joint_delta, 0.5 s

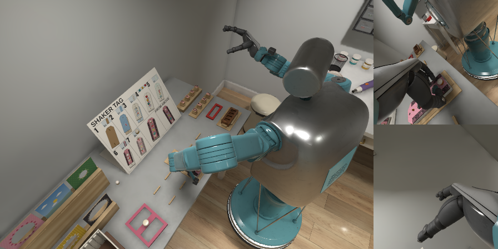R joints 85 9 -53 131 -7 -86 128, 502 58 423, 52 85 5, 80 -51 33, 96, tips 15 -12 123, 21 106 124, 4 106 125. L joints 25 134 -63 132 -6 37 51, 253 398 35, 1 2 -100, -30 96 2, 15, tips 17 -26 106, 17 -68 107, 6 -43 73. Torso joints 179. Base. Camera -120 711 975, 50 -36 -79, -58 -82 0

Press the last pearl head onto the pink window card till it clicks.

L593532417482544396476501t500500500i500500500m500500502 B500500500
